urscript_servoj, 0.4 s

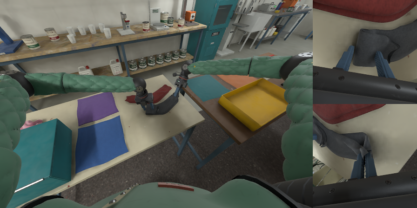R joints 89 46 -110 94 -58 72 -9, 732 -208 40, -38 37 -84, 60 -59 -54, 5. L joints 82 36 -102 116 81 -66 73, 629 6 27, -3 -22 -98, -13 -97 22, 48. Torso joints 681. Base. Head -5 48. Camera 136 -8 620, 66 -6 -75, -9 -100 0
servoj([1.5582, 0.8096, -1.9172, 1.6451, -1.0133, 1.2484, -0.1561]) # right
rq_move(243) # right
servoj([1.4386, 0.6230, -1.7786, 2.0187, 1.4061, -1.1505, 1.2769]) # left
rq_move(143) # left
set_torso([0.681])
set_base([0.000, 0.000, 0.0000])
set_head([-0.0856, 0.8378])

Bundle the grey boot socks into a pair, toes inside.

servoj([1.5580, 0.8096, -1.9167, 1.6445, -1.0117, 1.2493, -0.1568]) # right
rq_move(255) # right
servoj([1.4357, 0.6226, -1.7799, 2.0183, 1.4016, -1.1484, 1.2778]) # left
set_base([0.000, 0.000, -0.0001])
